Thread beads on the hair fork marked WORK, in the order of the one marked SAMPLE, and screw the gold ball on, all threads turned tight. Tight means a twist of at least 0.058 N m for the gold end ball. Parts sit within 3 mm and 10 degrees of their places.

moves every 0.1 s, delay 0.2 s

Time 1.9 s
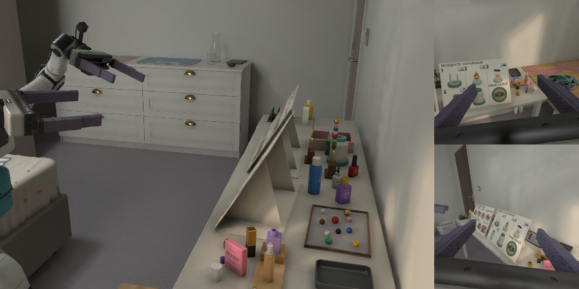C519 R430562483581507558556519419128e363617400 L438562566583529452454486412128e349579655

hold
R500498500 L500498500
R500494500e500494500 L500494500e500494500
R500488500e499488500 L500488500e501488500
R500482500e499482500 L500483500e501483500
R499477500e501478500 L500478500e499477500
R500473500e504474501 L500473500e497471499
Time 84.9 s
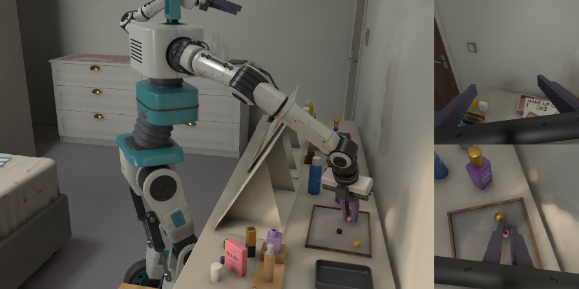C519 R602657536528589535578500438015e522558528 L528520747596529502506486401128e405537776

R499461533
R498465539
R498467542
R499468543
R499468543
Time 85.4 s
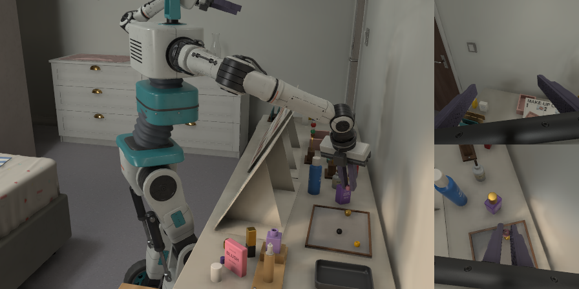C519 R602637550528589535578500438015e512551523 L528520747596529502506486401128e405537776

R499468543
R498468543
R498469544
R498471545
R499473546
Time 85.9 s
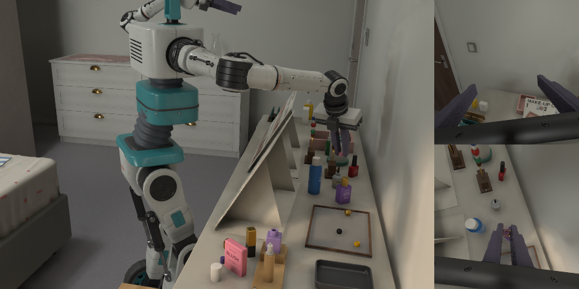C519 R602619573528589535578500438015e513550523 L528520747596529502506486401128e405537776

R499476547
R499478548
R498481550e526499517 Le501500500
R498484551
R498489552
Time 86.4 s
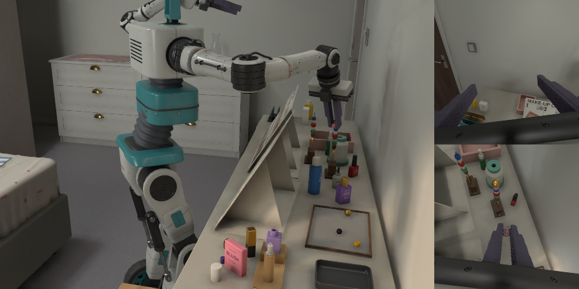C519 R601603602528589535578500438015e527551531 L528520747596529502506486401128e405537776

R498495553
R499499553
R499503553
R498507553
R498508552501500499500e523499535
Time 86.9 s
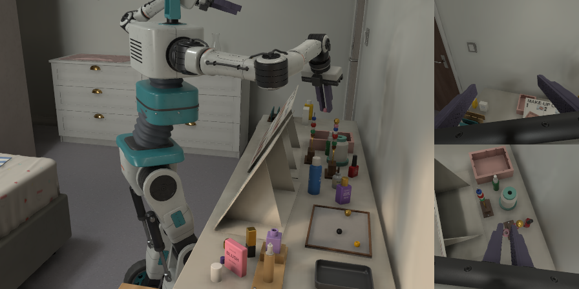C519 R600600628528589535578500438015e540552543 L528520747596529502506486401128e405537776

R498509550
R498509546
R498512534
R499513521
R500508509
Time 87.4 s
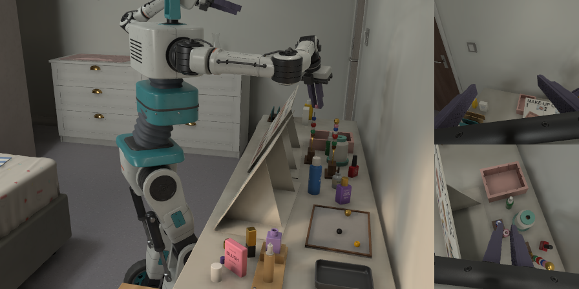C519 R600604657528589536578500438015e553552563 L528520747596529502506486401128e405537776

R500502502
hold
hold
R501503500
R501507500
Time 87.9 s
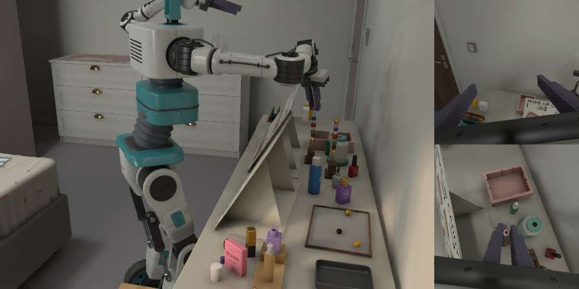C519 R600608662528589536578500438015e554554568 L528520747596529502506486401128e405537776

R500508500
R500508500
R500510500
R500511500
R500507500
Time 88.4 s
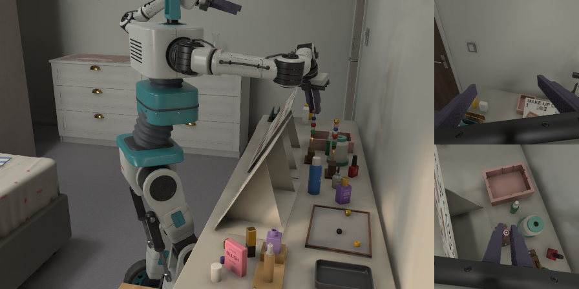C519 R600612662528589536578500438015e554556568 L528520747596529502506486401128e405537776

hold
hold
R500500500500500500516
hold
hold
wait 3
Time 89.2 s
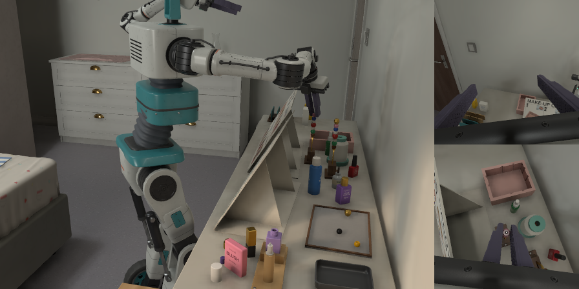C519 R600614662528589536578500438021e554557568 L528520747596529502506486401128e405537776

R500498499
R499489497
R498480491499500501500
R496480474497498502500
R493484458496496502500
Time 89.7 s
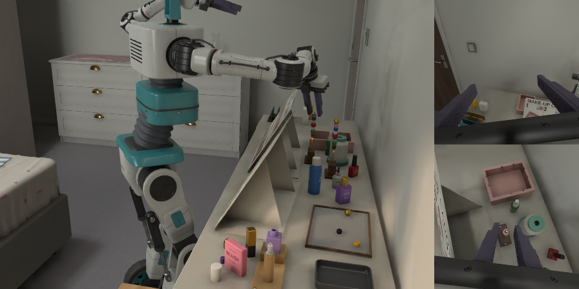C519 R600611661528589536578500438031e554555566 L528520747596529502506486401128e405537776

R491489449495495502500
R491491447495495503500
R491494447495495503500
R491497446494495503500
R493501445493495504500
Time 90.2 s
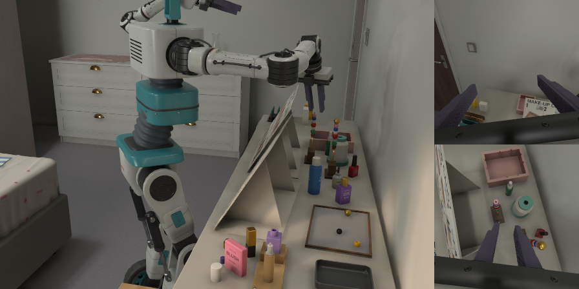C519 R596603639523592531582499443031e547552552 L528520747596529502506486401128e405537776

R496506446493495504503
R499513447494495504500
R501517447494495503500
R503520449494495503500
R504523451495496503500
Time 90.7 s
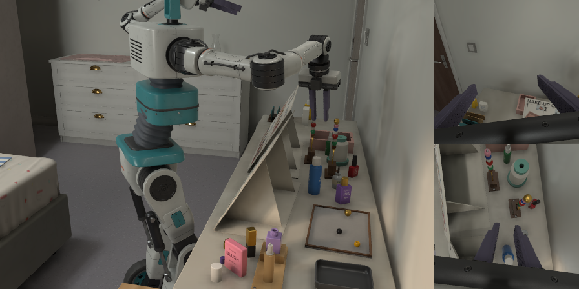C519 R592605610515596523588498452031e534551538 L528520747596529502506486401128e405537776

R506526453495496502500
R507528453495496502500
R508530455495496502500
R509531457495496502500
R509532457495496502500
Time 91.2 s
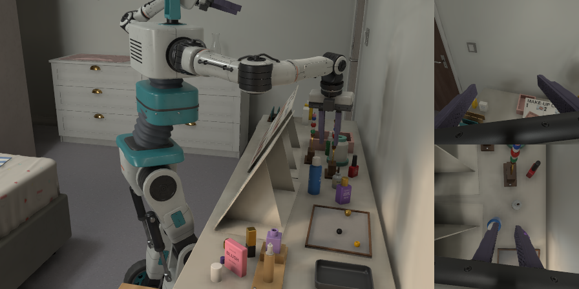C519 R595620580507599514592499461034e526553531 L528520747596529502506486401128e405537776

R509531457495496502500e502502501
R508531457494496502500e505502504
R509531458494496501503e507503505
R508533461495496501500e509507507
R507532467496497501500
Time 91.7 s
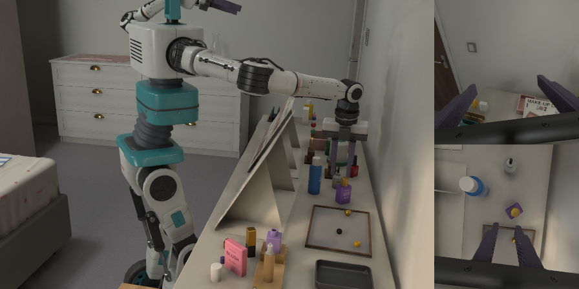C519 R599636558502600506595500468034e527554532 L528520747596529502506486401128e405537776

R504528479497498501500
R502522491
R501513497
hold
hold
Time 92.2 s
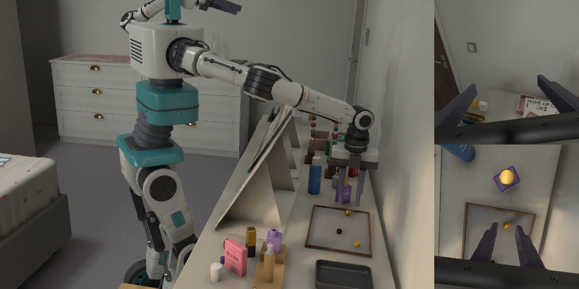C519 R602652543499600500596501472037e532559536 L528520747596529502506486401128e405537776

hold
R500507500
R500515500
R500516500
R501513501
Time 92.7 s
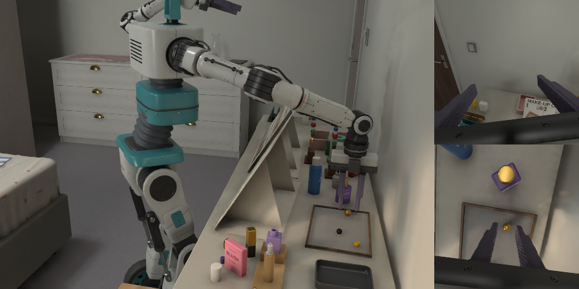C519 R602657543500600500596500472037e533560537 L528520747596529502506486401128e405537776

R500508500
hold
hold
R500500500500500500463
hold
hold
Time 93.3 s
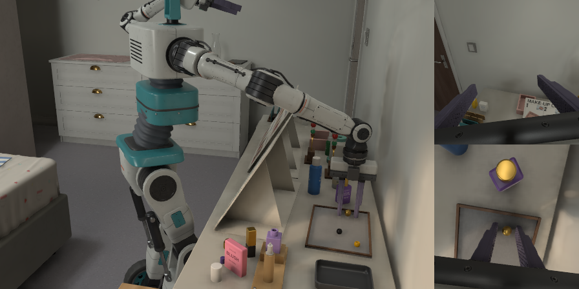C519 R602660543500600500596500472037e534562538 L528520747596529502506486401128e405537776

hold
hold
hold
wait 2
R500488501
R500476502500499500500
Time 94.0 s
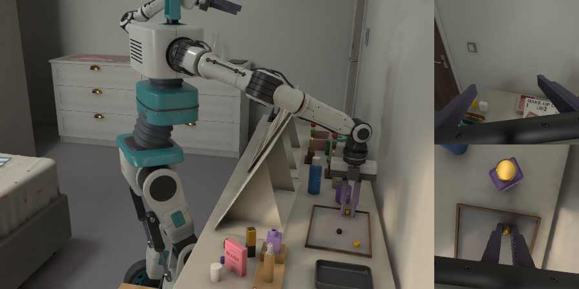C519 R602661543500600500596500472018e534562538 L528520747596529502506486401128e405537776

R500467505500496500500
R499464510500492500500
R499466515500487500500
R499471519500483501500
R499473521500482501500
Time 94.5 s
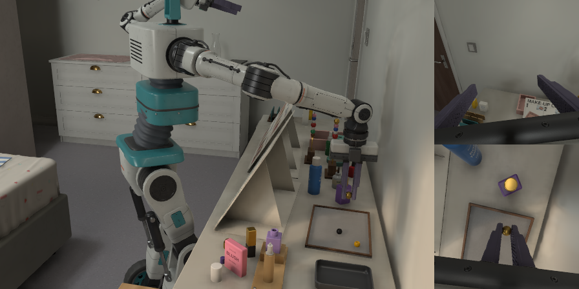C519 R602645547501600500598499481018e530557535 L528520747596529502506486401128e405537776

R500473522500482501500
R499473522500482500500
R499474522500482500500
R499476520500482501500
R499478520500482501500
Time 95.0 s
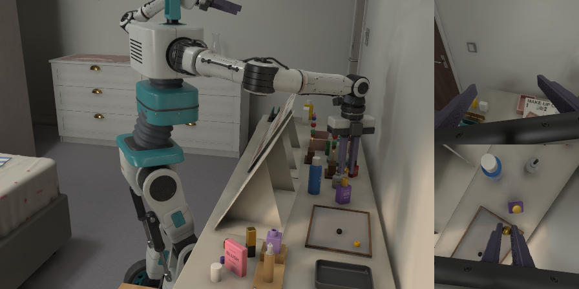C519 R601630558501600500599500516018e530554534 L528520747596529502506486401128e405537776

R499480520500482500500
R499481522500482500500
R499483523500482501500
R499484524500482501500
R499485525501482500500
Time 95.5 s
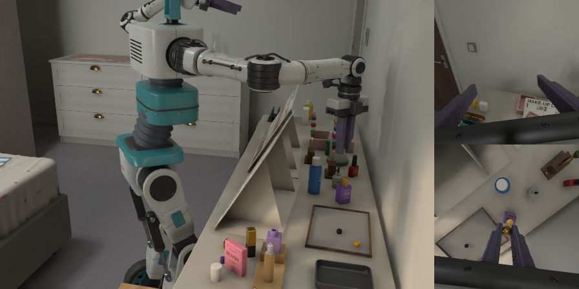C519 R601618570500600499587500549018e533553536 L528520747596529502506486401128e405537776

R499486527501482500500e509495508
R499487529500482500500e511495512
R499489529500482500500e513497513
R499491530500482500500e511496515
R499492532500482500500
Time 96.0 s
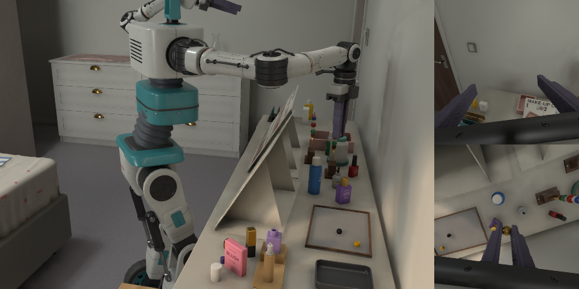C519 R601610586500600500562500579018e540550543 L528520747596529502506486401128e405537776

R499492533500482500500
R499493535500482500500
R498495536501483500500
R498497537501483500500
R499498538500482500500
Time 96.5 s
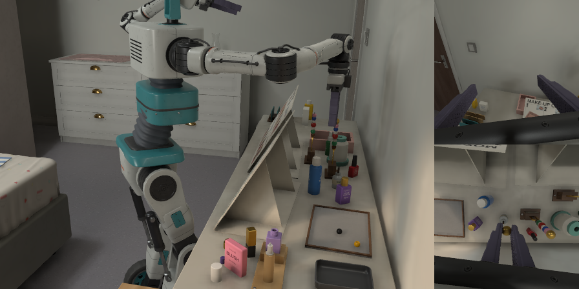C519 R600606605500600500531500595018e547549553 L528520747596529502506486401128e405537776

R499499539500482500500
R499499537500482500500
R498500535500482500500
R498500535501482499500
R499500535501482499500
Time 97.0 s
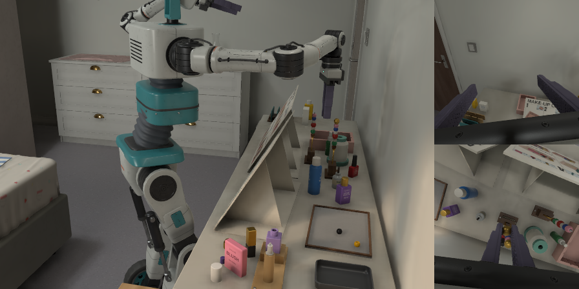C519 R600605624500600499500501600018e553549565 L528520747596529502506486401128e405537776

R499500535500482500500
R499500535500482500500
R499500534500482499500
R499500534500482499500
R499501534500483500500
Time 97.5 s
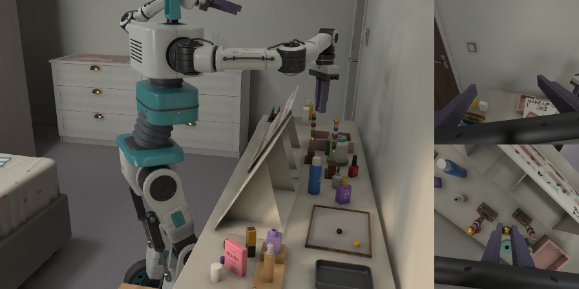C519 R599605644500600500465500594018e558548580 L528520747596529502506486401128e405537776

R499504531501485500500
R499508524501490500500
R499510516500495500500
R500506508
hold
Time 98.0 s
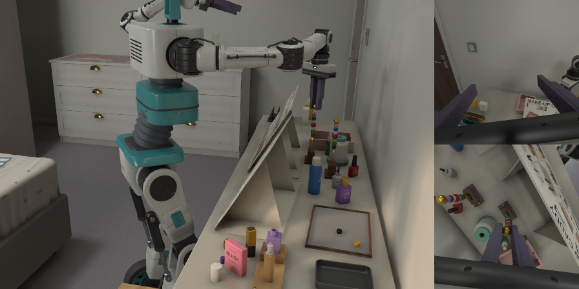C519 R599608660500600500442500581018e559548596 L528520747596529502506486401128e405537776

hold
hold
R500504499
R500507499
R500507499
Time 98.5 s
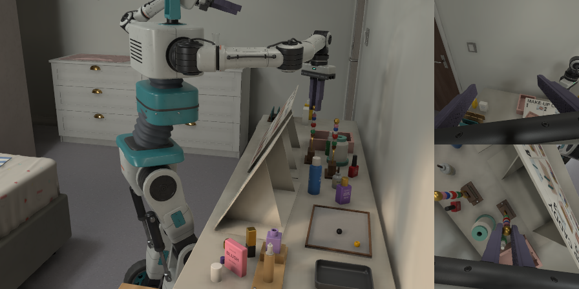C519 R599609661500600500441500581018e559549598 L528520747596529502506486401128e405537776

R500506499
hold
R500502500
R500502500
hold
R500502499500503500500
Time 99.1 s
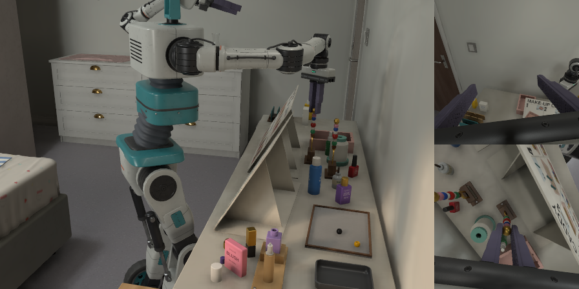C519 R599611661500600500442500581018e559550597 L528520747596529502506486401128e405537776

R500502499500522500500
R500502500500542500500
R500502500500550500500
R500502500500552500500
R500502499500552500500
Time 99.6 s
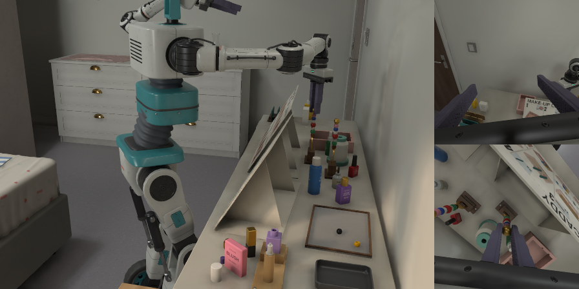C519 R599611661500600500471500596018e559551597 L528520747596529502506486401128e405537776

R500502499500552500500
R500502499500552500500
R500502500500552500500
R500502500500552500500
R500502500500552501500e501498502
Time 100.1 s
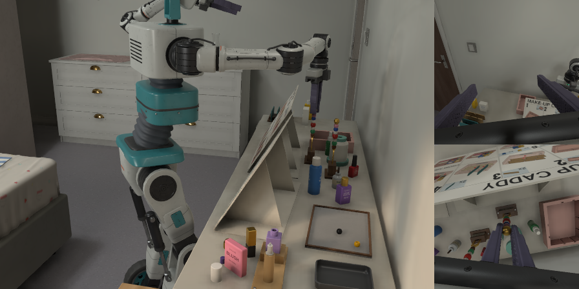C519 R599611661500600500563500577018e559551597 L528520747596529502506486401128e405537776

R500502499500553501500
R500502500500553500500
R500502500499552500500
R500502500499552501500
R500502499500552500500
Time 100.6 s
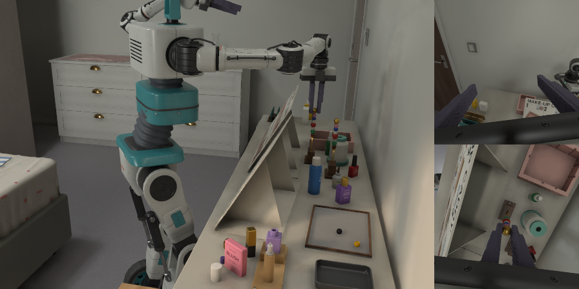C519 R599611661500600501599500489018e559551597 L528520747596529502506486401128e405537776

R499502499500552500500
R500502500500552500500
R500502500500552500500
R500502500500552500500
R500502500500552501500
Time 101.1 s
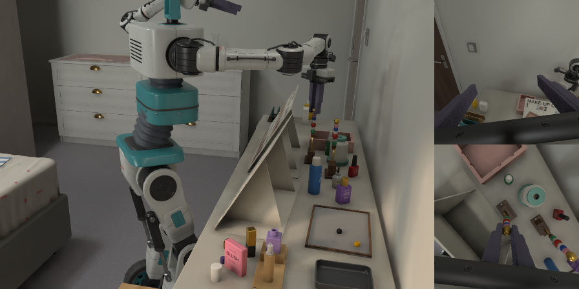C519 R599612661500600500545500411018e559551597 L528520747596529502506486401128e405537776

R500502500500553501500
R500502500500553500500
R500502500500552500500
R500502500500552500500
R500502500500552500500
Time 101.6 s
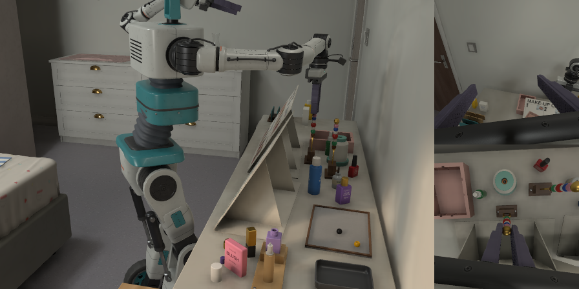C519 R599612661500600500441501419018e559552597 L528520747596529502506486401128e405537776

R500502500500552500500
R500502500500552500500
R500502500500549500500
R500502499500530501500
R500502499500510501500
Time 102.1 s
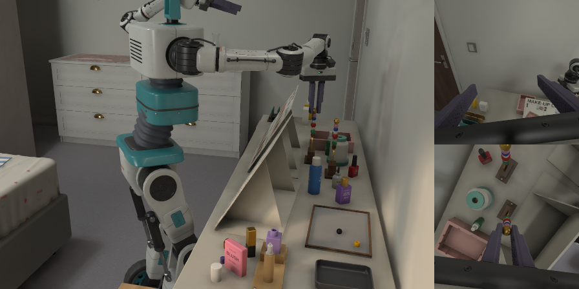C519 R599612661501600500400501504018e559553597 L528520747596529502506486401128e405537776

hold
hold
R500502500500500500510
hold
hold
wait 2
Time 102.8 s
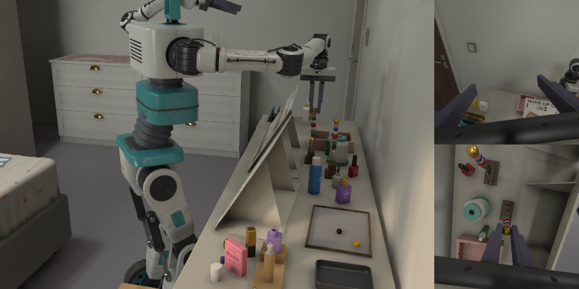C519 R599612661501600500402500521018e559553597 L528520747596529502506486401128e405537776

hold
R499500500500489500500
R500500500500468500500
R500500500500454500500
R500500500500450500500
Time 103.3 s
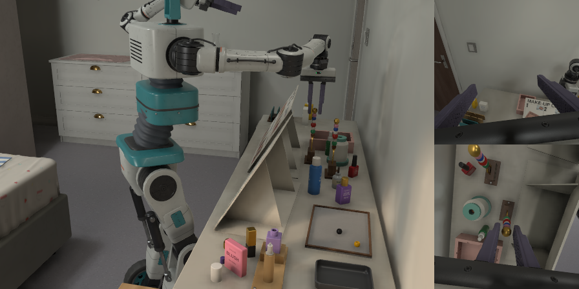C519 R599612661500600500401500514028e559553597 L528520747596529502506486401128e405537776

R500500500500450500500
R500499500500450500500
R500499500500450500500
R500500500500450500500
R500500500500449499500
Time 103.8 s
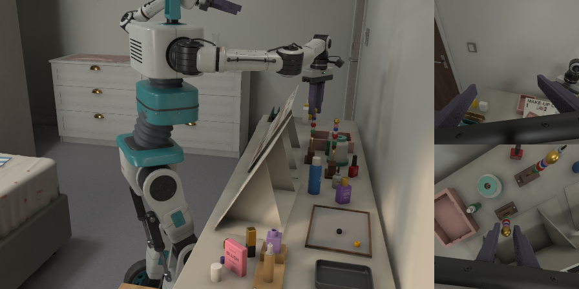C519 R599612660500600500429500429028e559552597 L528520747596529502506486401128e405537776

R500500500500449499500
R500500500500450500500
R500500501500450501500
R500500500500450500500
R500500500500450500500
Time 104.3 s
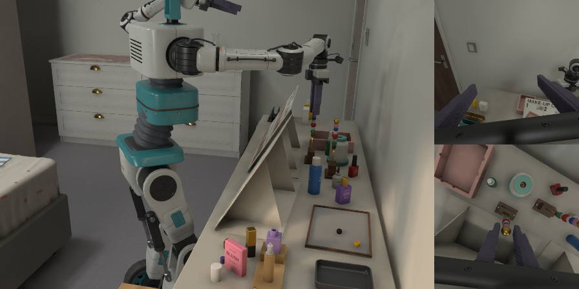C519 R599612660500600500519500402028e559552597 L528520747596529502506486401128e405537776

R500500500500450500500
R500500500500450500500
R500500500500450500500
R500499500500449500500
R500499500500449500500
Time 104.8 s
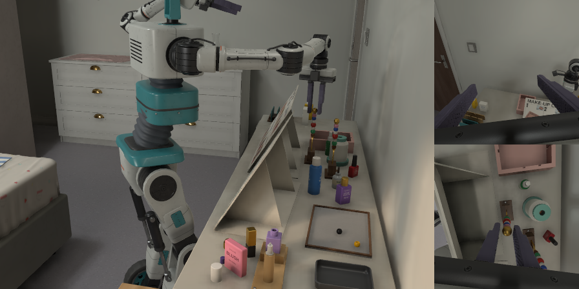C519 R599612661500600500591500459028e559551597 L528520747596529502506486401128e405537776

R500500499500450501500
R500500500500450501500
R500500500500450500500
R500500500500450500500
R500500500500450500500
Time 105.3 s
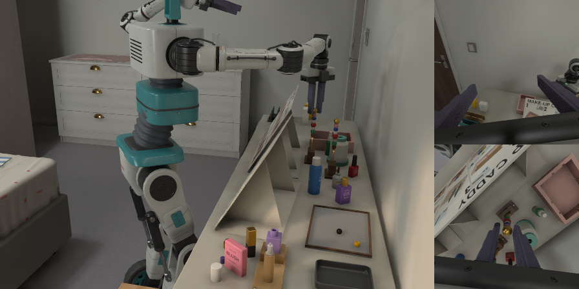C519 R599612661500600500580500561028e559551597 L528520747596529502506486401128e405537776

R500499500500449500500
R500499500500449500500
R500500500500450500500
R500500500500450500500
R500500500500461500500
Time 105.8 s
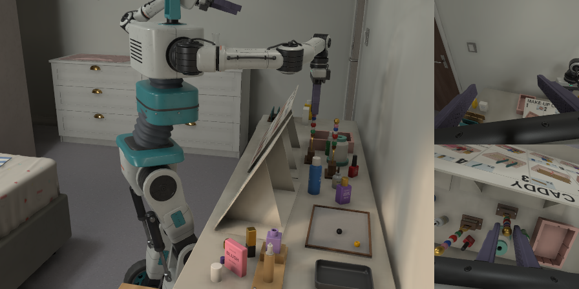C519 R599612661500600500495500600028e559550597 L528520747596529502506486401128e405537776

R500500500500482500500
hold
hold
R500500500500500500472
hold
